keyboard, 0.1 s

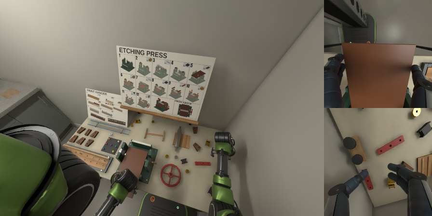R 388 847 276, -8 100 4, -90 -8 42, 43, tips 0 -30 145, 12 30 147, -12 30 146. L -232 859 107, -2 100 -7, -95 0 33, 126, tips 0 83 141, 12 -81 143, -12 -80 143. Base. Camera 1835, 0 77 64, 100 0 0

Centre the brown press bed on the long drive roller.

-
